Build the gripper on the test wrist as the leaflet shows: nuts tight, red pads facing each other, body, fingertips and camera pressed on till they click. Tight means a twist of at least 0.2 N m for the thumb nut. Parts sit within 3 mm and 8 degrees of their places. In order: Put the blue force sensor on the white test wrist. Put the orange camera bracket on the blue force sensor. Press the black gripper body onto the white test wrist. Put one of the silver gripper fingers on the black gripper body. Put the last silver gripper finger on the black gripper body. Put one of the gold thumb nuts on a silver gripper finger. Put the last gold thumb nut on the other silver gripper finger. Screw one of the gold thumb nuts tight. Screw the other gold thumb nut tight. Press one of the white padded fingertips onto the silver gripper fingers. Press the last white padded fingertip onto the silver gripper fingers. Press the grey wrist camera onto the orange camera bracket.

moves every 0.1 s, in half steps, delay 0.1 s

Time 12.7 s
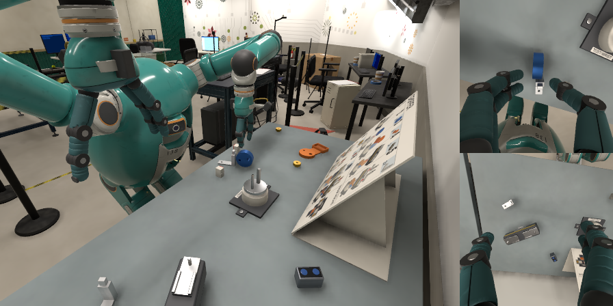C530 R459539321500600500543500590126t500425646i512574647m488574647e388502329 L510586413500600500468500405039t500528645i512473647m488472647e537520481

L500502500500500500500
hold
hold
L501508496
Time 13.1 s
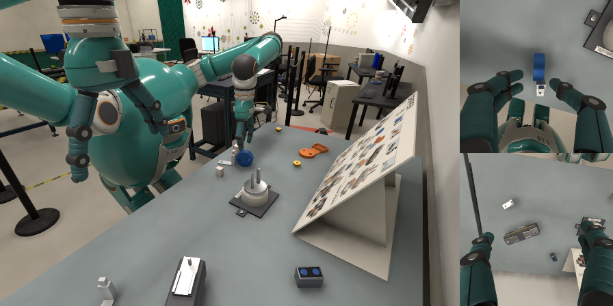C530 R459539321500600500543500590126t500425646i512574647m488574647e388502329 L510587413500600500468500405039t500528645i512473647m488472647e537520481

L504520493
L506530493e501508490
L505536495t500499500i500502500m500502499
L500534498t500496500i500505500m500506499
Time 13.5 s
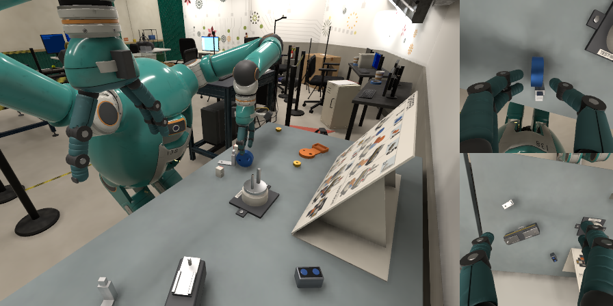C530 R459539321500600500543500590126t500425646i512574647m488574647e388502329 L511593411500600500468500405038t500528645i512474647m488473646e538522480

L500528500m500505500
L500516500t500496500i500505500m500504500
L500508500t500496500i500505500m500504500
L500502500t500496500i500505500m500505500
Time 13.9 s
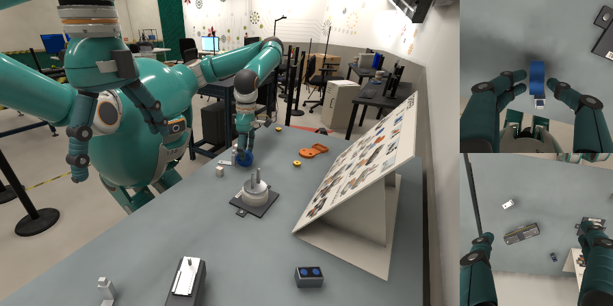C530 R459539321500600500543500590126t500425646i512574647m488574647e388502329 L511597411500600500468500405028t500523645i512479647m488478646e538524479

Lt500496500i500505500
Lt500496500i500505500m500504500
Lt500496500i500505500m500505500
Lt500496500i500505500
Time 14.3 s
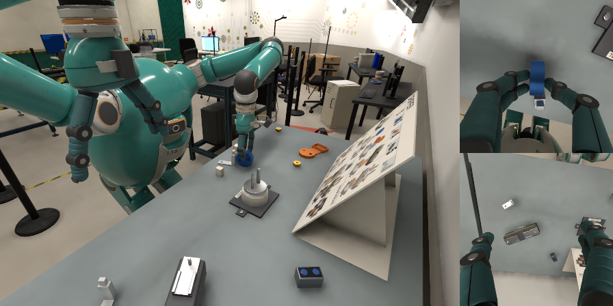C530 R459539321500600500543500590126t500425646i512574647m488574647e388502329 L511597411500600500468500405018t500519645i512484647m488484647e538524479

Lt500501500i500500499m500502500
Lt500493497i500506497m500505498
Lt500484493i500513494m500512495
Lt500475488i500519492m500518492
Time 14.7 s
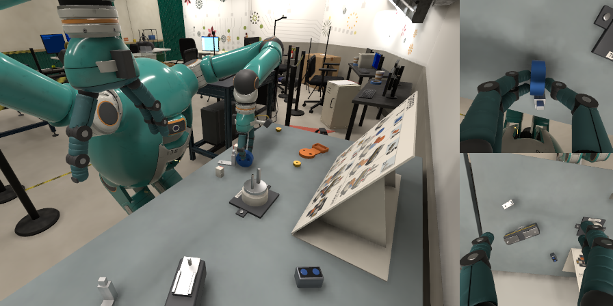C530 R459539321500600500543500590126t500425646i512574647m488574647e388502329 L511597411500600500468500405015t500517645i512485646m488485646e538524479

L502494500i500519492m500518492
L502486499
L505474497
L505464497
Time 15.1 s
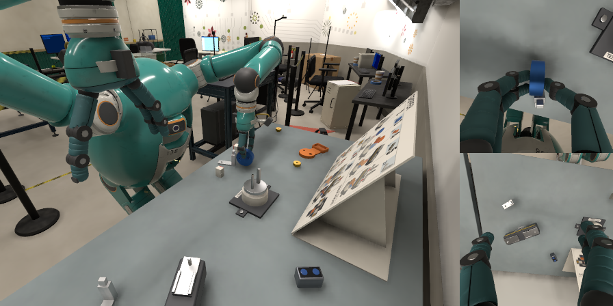C530 R459539321500600500543500590126t500425646i512574647m488574647e388502329 L512594411500600500468500405014t500516644i512485646m488485646e538523480

L504458499491500502500
L504456501480502507500
L503460503468502512500
L504464499459500514500
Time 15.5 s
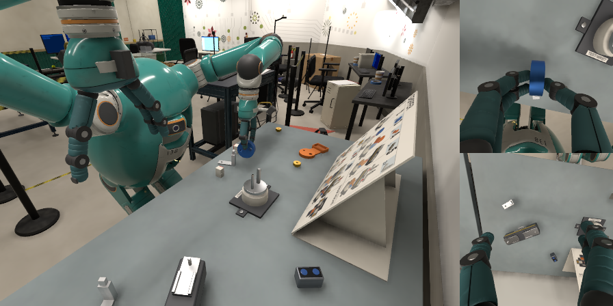C530 R459539321500600500543500590126t500425646i512574647m488574647e388502329 L513584410494598482468481407014t500516644i512485646m488485646e539522489

L505470497450500516500
L503476497446500519500e500534605
L505480495443500523500e495542610
L506484493438502524500e488552602
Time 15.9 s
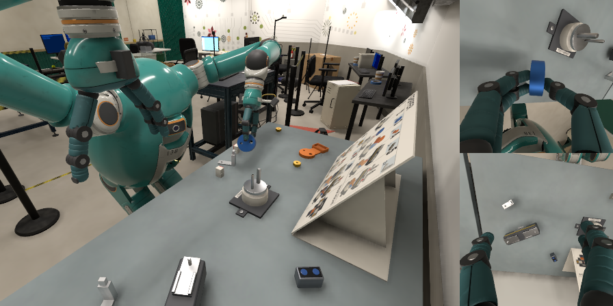C530 R459539321500600500543500590126t500425646i512574647m488574647e388502329 L513579409482584449473446420014t500516644i512485646m488485646e539529511

L506488493436502523500
L506492491436502523500
L509492490436500523500
L509498490441500522500e485592544
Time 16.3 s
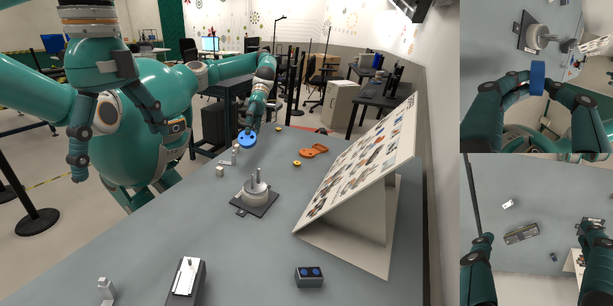C530 R459539321500600500543500590126t500425646i512574647m488574647e388502329 L514576406470543415486410459014t500516644i512485646m488485646e536544529

L509500488446500519500e486604530
L507502487452500517500
L505502489459500514500
L506502491464500511500
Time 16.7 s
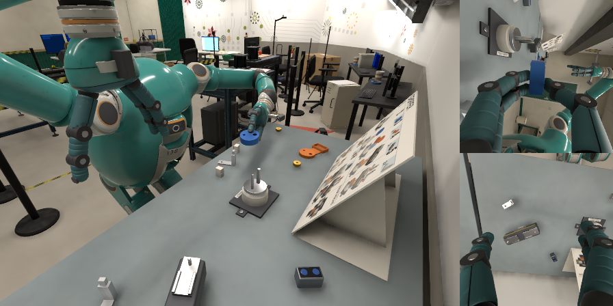C530 R459539321500600500543500590126t500425646i512574647m488574647e388502329 L516576403466509406497400491014t500516644i512485646m488485646e532569532

L503502495473500508500
hold
L500500498498500501500
hold
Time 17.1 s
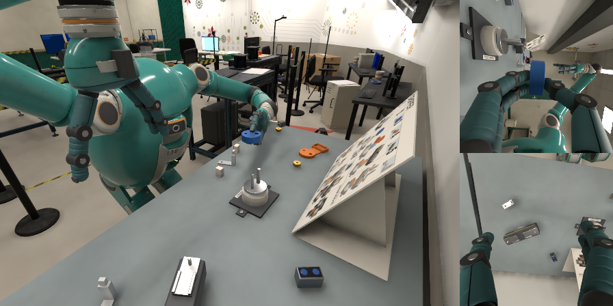C530 R459539321500600500543500590126t500425646i512574647m488574647e388502329 L516576403466501406499400500014t500516644i512485646m488485646e528582532

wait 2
R499502498
R497506495502500499500
R497510495505498495500
R498512493508498494500
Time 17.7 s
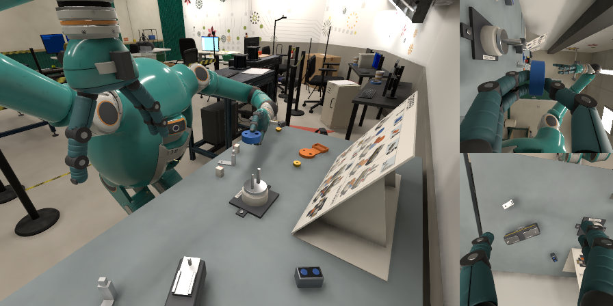C530 R459540320501600501543498590126t500425646i512574647m488574647e387504327 L516576403466501406500400499014t500516644i512485646m488485646e528582531

R498516491508498494500
R502522492510496494500
R506528493512494493500
R511532497513492491500 Lm500519492
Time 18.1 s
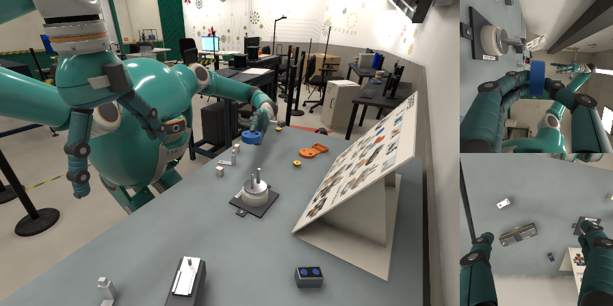C530 R459545319507599510539488591126t500425646i512574647m488574647e386512322 L516576403466501406500400499014t500516644i512485646m488485646e528582531

R518534503515488491500e508552469
R526536511514484493500e521558464
R536538520514482493500e532560465
R545536528512478493500e541558467 L500500500
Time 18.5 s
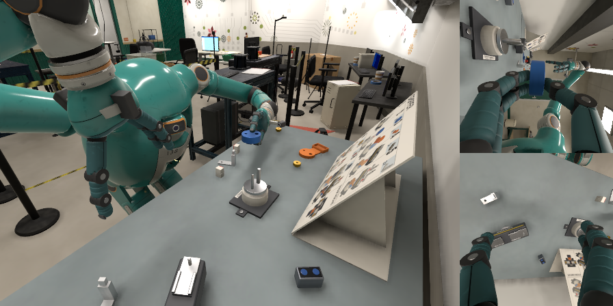C530 R464552320511597520530478593126t500425646i512574647m488574647e390524315 L516576403466501406499400499014t500516644i512485646m488485646e528581531

R552534538510474494500e555554471
R558530550508472494500e564548475
R563522559505468495500e577538480
R563516568503466497500e588530487
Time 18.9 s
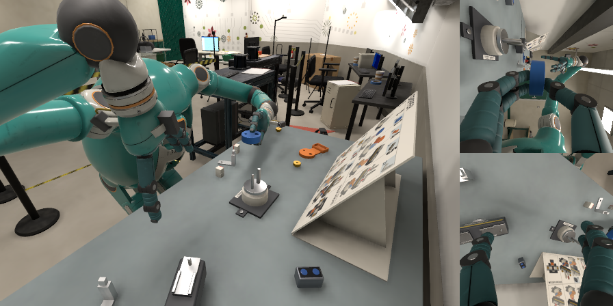C530 R475559330510595529510470595126t500425646i512574647m488574647e404535309 L516576403466501406500400499014t500516644i512485646m488485646e528581531

R563512576499464496500e588518496
R560506581495462497500e590506502 Le500500498
R553500584493462496500e593498509
R547498584490464498500e591488517
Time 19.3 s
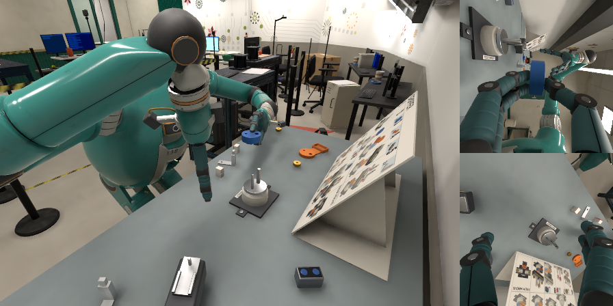C530 R489561346504596529482472595126t500425646i512574647m488574647e425537310 L516576403466501406500400499014t500516644i512485646m488485646e528582531

R541494581486466497500e585476524
R534492577484468496500e577470528
R527492573483470496500e568470532 Le500500500
R523490566483474496500e561468534
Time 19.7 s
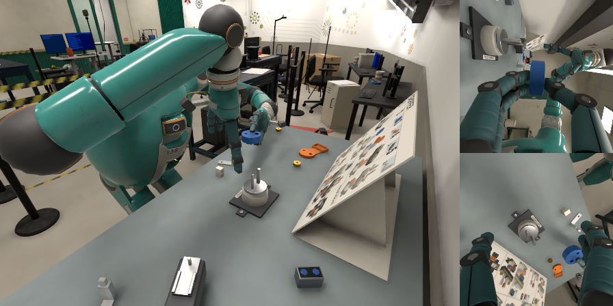C530 R497559363499598518458483589126t500425646i512574647m488574647e442531316 L516576403466501406500400499014t500516644i512485646m488485646e527582531

R517492556484478498500e551466534
R512492549484480498500e542468531
R508494541486484497500e534476527
R505494530490488498500e523476522
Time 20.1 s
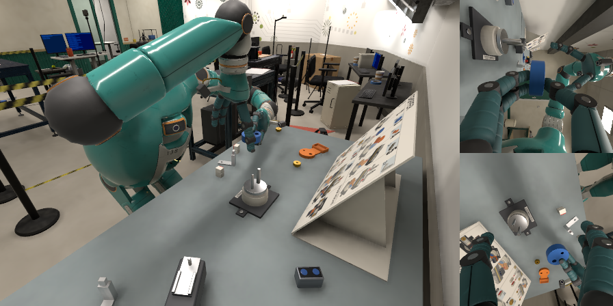C530 R500558375499600505444495583126t500425646i512574647m488574647e452525323 L516576403466501406500400499014t500516644i512485646m488485646e528582531

R503496519492490498500
R503500511
R500500506498498500500
hold
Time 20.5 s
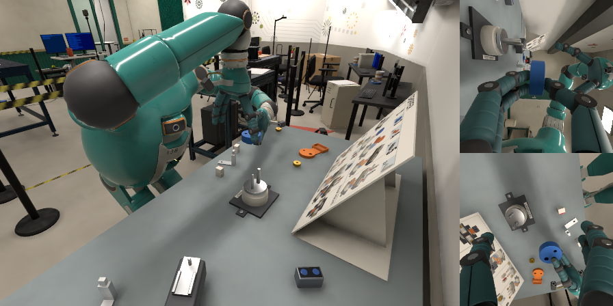C530 R501557379500600501439500579126t500425646i512574647m488574647e454522325 L516576403466501406500400499014t500516644i512485646m488485646e528582531

hold
hold
R513500516500490500500t500506500i500494500m500494500e511488513
R527500534500476500500t500512500i500488500m500488500e524478527
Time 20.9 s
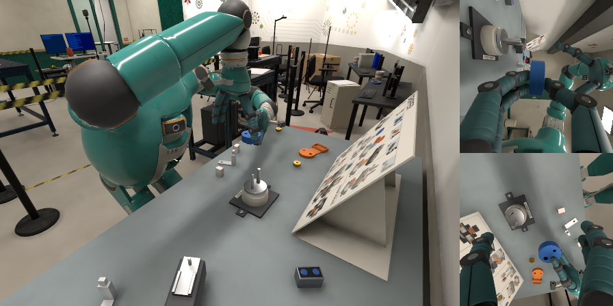C530 R501557379500600500438500579126t500425646i512573647m488573647e455521326 L516576403466501406500400499014t500516644i512485646m488485646e528582531

R540500555500454500500t500511500i500489500m500489500e541474543
R549500568500436500500t500509499i500490499m500490499e556480557
R549510568500436500500t500507500i500489500m500489500e560500557 Lt500478490i500518493m500520491
R543516558500448500500t500506500i500489500m500489500e550508548
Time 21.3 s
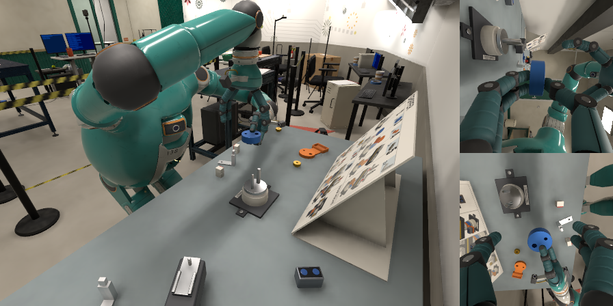C530 R510557391499600500414499551102t500439646i512559647m488559647e466518337 L516576403466501406500400499014t500516644i512485646m488485646e528582531

R526526536500470500500t500506500i500489500m500489500
R511532513500488498500t500507500i500496500m500496500
R501522502t500507500i500496500m500496500
Rt500501500i500499500m500499500
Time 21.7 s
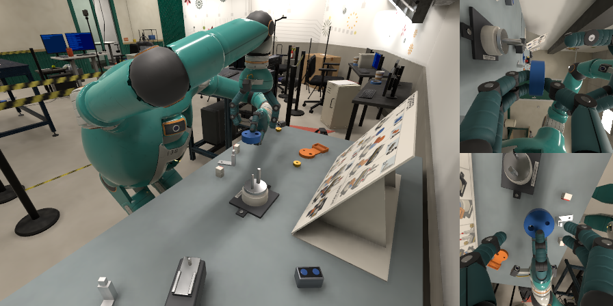C530 R515563398499600500405499533084t500447646i512548647m488548647e471521340 L516576403466501406500400499014t500516644i512485646m488485646e528582531

Rt500507501i500490500m500490500
Rt500501500i500499500m500499500
Rt500504500i500497500m500497500
R496506499t500511499i500493500m500493500
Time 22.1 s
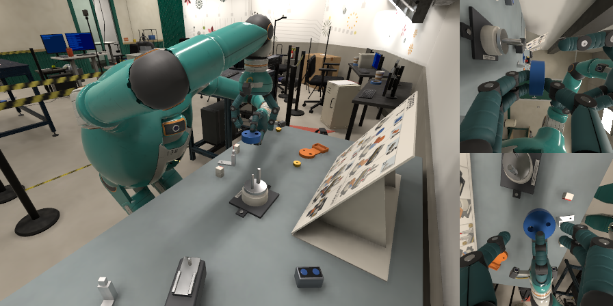C530 R515563398500600500406500533075t500451646i512543647m488544647e470521340 L516576403466501406500400499014t500516644i512485646m488485646e528582531

R490514498t500500499i500500499m500500499
R488524497t500499500i500503500m500503500
R492530498t500497500
R496530499t500505500i500495500m500495500
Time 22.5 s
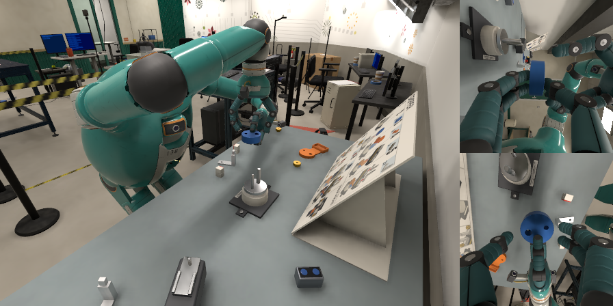C530 R513568397500600500406500533073t500454646i512544647m488544647e470523338 L516576403466501406500400499014t500516644i512485646m488485646e528582531

R500524500t500504500i500495500m500495500
R500516500t500505500i500495500m500495500
R500508502t500505500i500495500m500495500
Rt500505500i500495500m500495500
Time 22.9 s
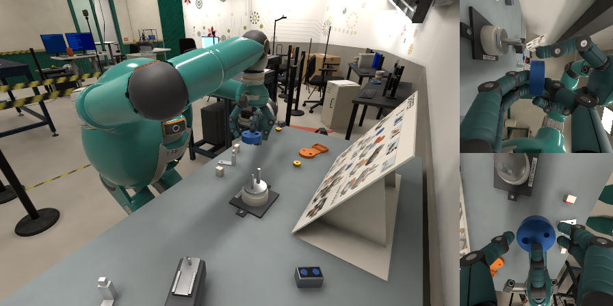C530 R513572397500600500406500533061t500460646i512538647m488538647e470525338 L516576403466501406500400499014t500516644i512485646m488485646e528582531

R500500500t500505500i500495500m500495500
Rt500505500i500495500m500495500
Rt500500499i500495500m500495500
Rt500499500i500495500m500499500
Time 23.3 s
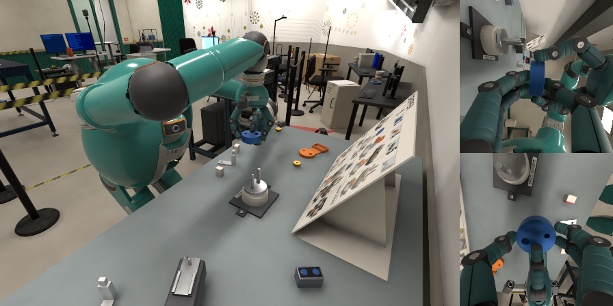C530 R513572397500600500406500533053t500463646i512533647m488534647e470525338 L516576403466501406500400499014t500516644i512485646m488485646e528582531

Rt500506499i500497499m500496499
Rt500517497i500491498m500490498
Rt500526493i500485496m500483496
Rt500526493i500482496m500482496
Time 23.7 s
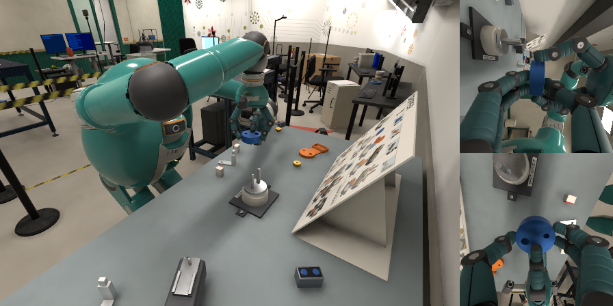C530 R513572397500600500406500533051t500464645i512532647m488532647e470525338 L516576403466501406500400499014t500516644i512485646m488485646e528582531

Rt500526493i500481495m500480495 Lt500489496i500510497m500510496
Lt500499500i500500501m500501500
Lt500501500i500499500m500499500
L500500500t500502500i500498500m500498500
Lt500503499i500497499m500497499
Lt500506500i500493500m500494500
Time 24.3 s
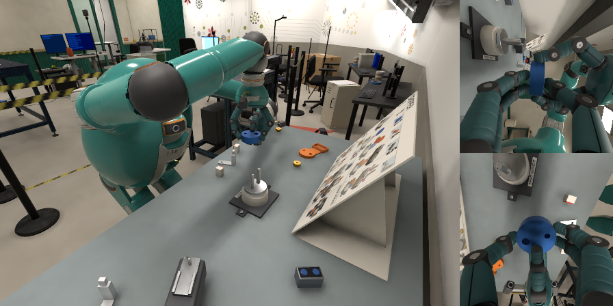C530 R513572397500600500406500533050t500465645i512532646m488532647e470525338 L516576403466501406500400499021t500520645i512482647m488482646e528582532

Lt500506500m500494500
Lt500504501
hold
hold
L502500507t500508500i500491499m500491500
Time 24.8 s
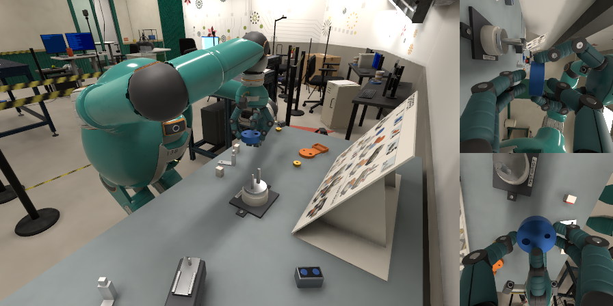C530 R513572397500600500406500533050t500465645i512532646m488532647e470525338 L516576403466501406500400499032t500525645i512477647m488476646e528582532

L506500516t500517500i500483500m500483500
R501500490500494500500 L511500532t500520500i500480500m500480500
R503502474500480500500 L517500548t500514500m500486500
R503506455500462500500 L523500549507500496500
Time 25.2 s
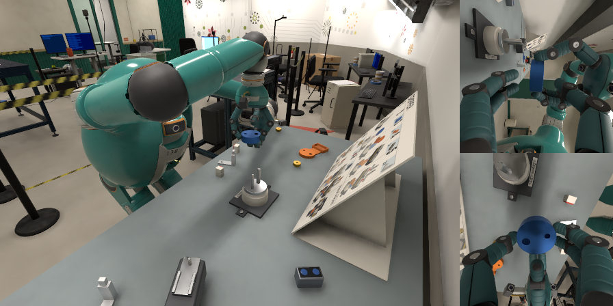C530 R513572396500600500404500530050t500465645i512532646m488532647e469526336 L518576408466501406500400499066t500542646i512460647m488460647e524582537

R503508439502440500500 L526500537523500491500
R505510433502426500500 L528498530538500487500
R504510435502424500500 L534498529547500485500
R504510437500424502500 L541500533552500482500
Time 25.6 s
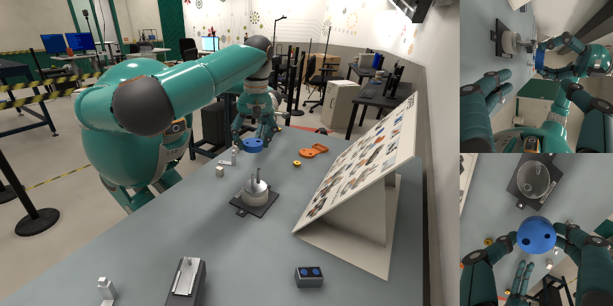C530 R514574383499600501401499484050t500465645i512532646m488532647e463531329 L524576416467522408492403479074t500546646i512455647m488455646e527561543

R504510435500426502500 L547500533557500479500
R505508441500440500500 L552502530559498478500
R504506453500460500500 L558506525561496478500
R501504471500478500500 L561508520563492479500
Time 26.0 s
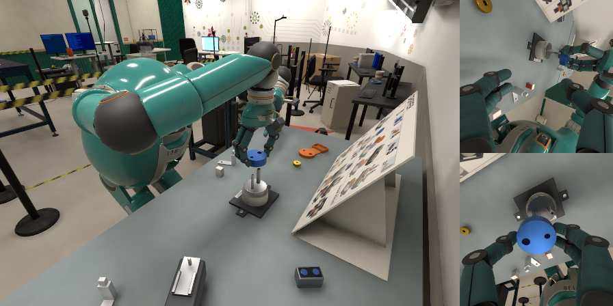C530 R515576369498600501422499438050t500465645i512532646m488532647e459534324 L536578425476567430479426437074t500546646i512455647m488455646e531544537

R501500488500490500500 L564510514565484481500
L565510510562474483500
L566512507561468487500
L565514504558464490500e527468402
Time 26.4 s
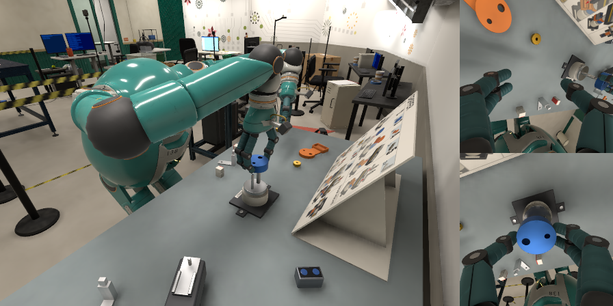C530 R515576367498600501425499434050t500465645i512532646m488532647e458534324 L549580428492591460484459410074t500546646i512455647m488455646e538537520

L564518502553462495500
L560524501544464499500
L553536501531466502500
L544538497518472501500
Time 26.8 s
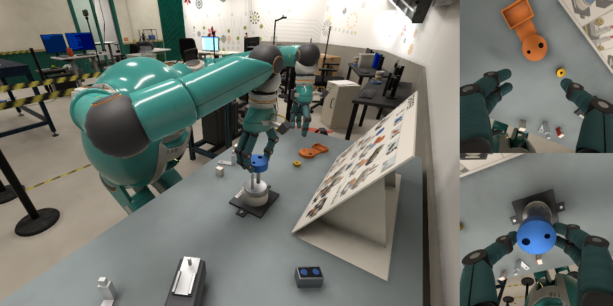C530 R515576367498600501424499434050t500465645i512532646m488532647e458534324 L563584430500600494510494401074t500546646i512455647m488455646e542535503

L531544493508480500500
L518546492500490500500
L512544493498496500500
L508532494
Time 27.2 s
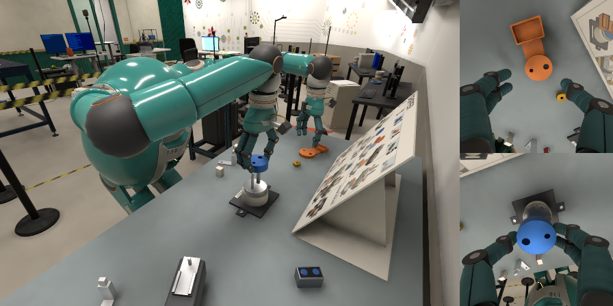C530 R515576367498600501424499434050t500465645i512532646m488532647e458534324 L570593429500600500523500403074t500546646i512455647m488455646e543539498

R500500500
L500502498
hold
hold
R498502500
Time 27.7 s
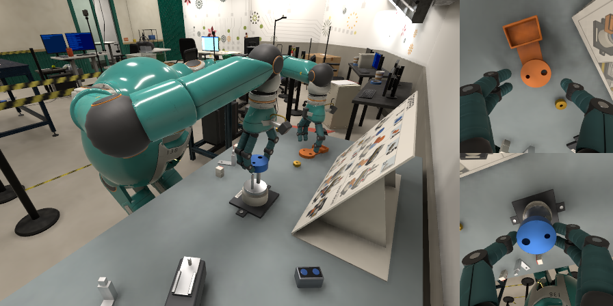C530 R515576368498600501424499435050t500465645i512532646m488532647e458534324 L570596429500600500523500403074t500546646i512455647m488455646e543540498

R497506497
R498508493
R498508493500502500500
R497508495
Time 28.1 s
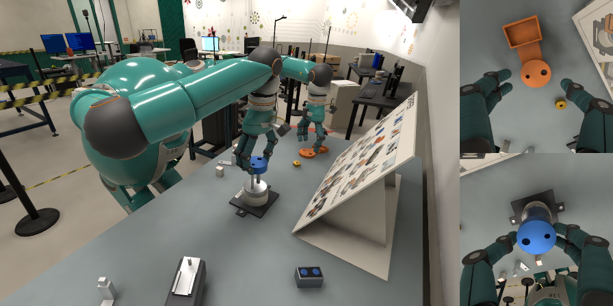C530 R515578367498600501424499435050t500465645i512532646m488532647e457535323 L570596429500600500523500403074t500546646i512455647m488455646e543540498

R499510498
R500510500
R500510502
R500510502
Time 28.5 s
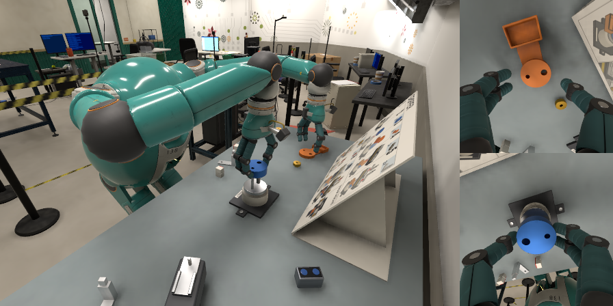C530 R515580366498600501424499435050t500465645i512532646m488532647e457536323 L570596429500600499523500403074t500546646i512455647m488455646e543540498

R500510500
R500510500
R500510500
R500510500
